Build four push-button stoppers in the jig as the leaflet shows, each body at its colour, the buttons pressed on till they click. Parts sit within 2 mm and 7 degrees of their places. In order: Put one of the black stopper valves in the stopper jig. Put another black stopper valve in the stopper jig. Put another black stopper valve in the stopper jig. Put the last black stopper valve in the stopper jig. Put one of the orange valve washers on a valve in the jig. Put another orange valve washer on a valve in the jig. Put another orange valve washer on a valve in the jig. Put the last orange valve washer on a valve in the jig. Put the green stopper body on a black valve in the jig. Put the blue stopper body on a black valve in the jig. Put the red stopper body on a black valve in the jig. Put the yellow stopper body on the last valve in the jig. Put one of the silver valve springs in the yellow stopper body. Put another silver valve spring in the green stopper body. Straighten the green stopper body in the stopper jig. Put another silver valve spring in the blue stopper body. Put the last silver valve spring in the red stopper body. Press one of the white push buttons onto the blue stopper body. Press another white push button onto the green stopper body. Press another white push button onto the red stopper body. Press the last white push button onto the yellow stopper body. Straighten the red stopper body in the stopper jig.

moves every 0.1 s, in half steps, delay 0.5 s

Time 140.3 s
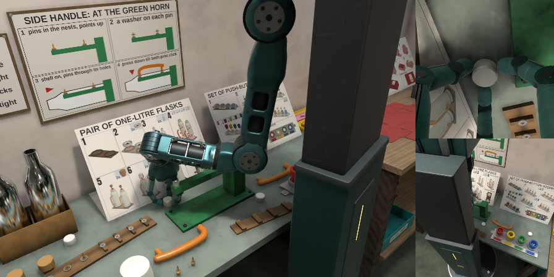C526 R460656459500600500491500400034t500476652i522513652m478513652e523602432

R502482503t500523486i471483480m529483480
R508462509500502500500t500525485i469482478m531482478
R520444523500504500500
R538436538500508500500
R554446555500512500500
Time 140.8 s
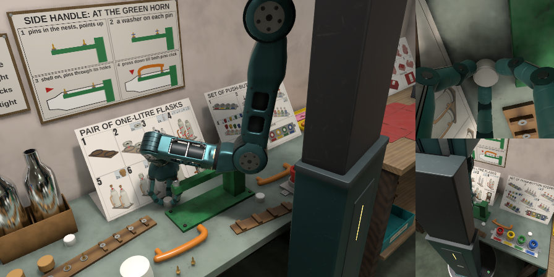C526 R460656459500600500491500400027t500480653i520511653m480511653e523602432

R567466566500516500500
R574482571500518500500
R579490570501516497500
R579492568501516497500
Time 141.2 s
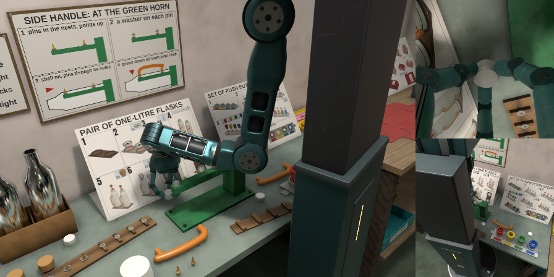C526 R463646463500600500488500401024t500482651i518511652m482511652e525602432

R583494566502518499500
R585494562502518499500
R588494558502518499500
R590494557502520499500
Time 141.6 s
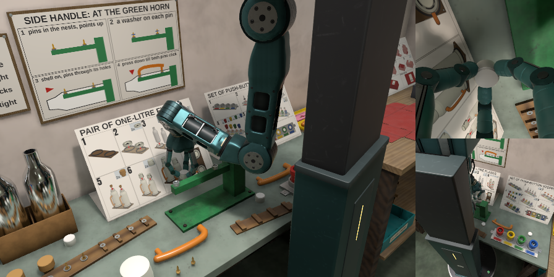C526 R478639477499600499476499403024t500482651i518511652m482511652e530603432

R592494554502520499500
R595494550502518499500
R594494545501518497500
R596494540501520497500
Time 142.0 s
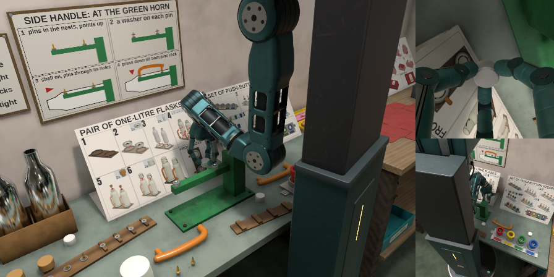C526 R497637491499600499464499407024t500482651i518511652m482511652e533603430

R599494538503520498500
R602494534502520499500
R602494530501518497500
R603494524501518497500
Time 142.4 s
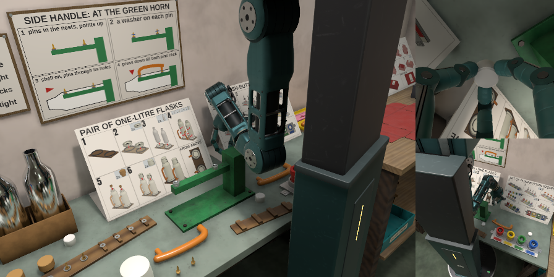C526 R517636503499600499450499413024t500482651i518511652m482511652e532603432

R603494520501520497500
R606494516501520497500t500523487i469483478m531483478
R605492512501518497500
R605492507500518500500
